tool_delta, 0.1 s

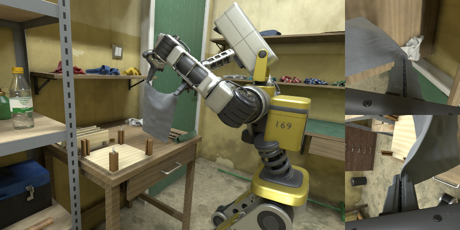R 27 111 977, -59 63 -51, 6 66 75, 2. L -120 41 1059, -34 86 37, -51 -50 70, 2. Base. Camera 1182, 1 22 98, 100 -6 0

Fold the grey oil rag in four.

R500497493497496509498 L496503510503498490498 B500500500
